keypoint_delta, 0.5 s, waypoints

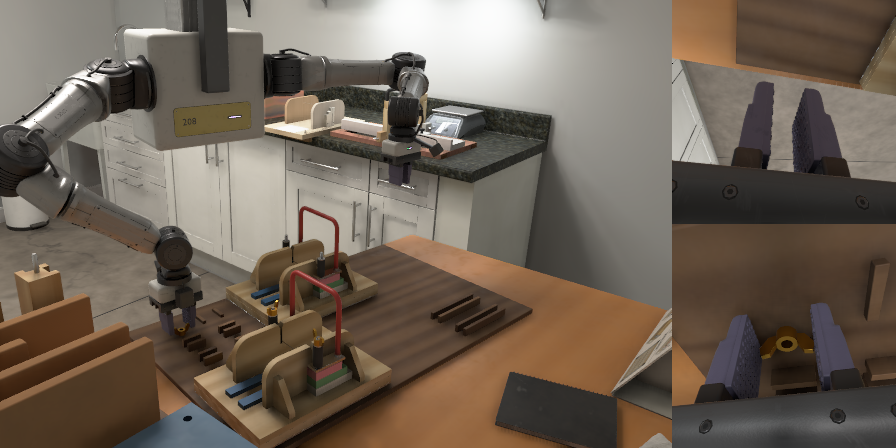R -316 664 1118, 1 100 0, 74 0 67, 38. L 176 448 1498, 0 100 0, -75 0 -67, 18. Base. Camera 698, 1 36 93, 100 -3 0

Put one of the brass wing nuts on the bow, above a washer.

R532415513509500499492500501 L500500500 B500500500
